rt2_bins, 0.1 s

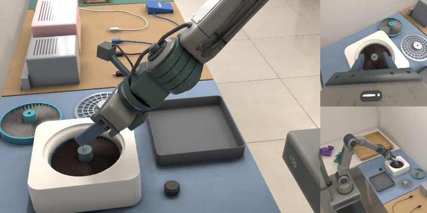R 623 -21 925, 64 -30 -71, -43 -90 0, 56. Camera 582 591 1392, -12 -81 -57, -99 15 0

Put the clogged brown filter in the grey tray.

0 130 127 124 128 128 128 124
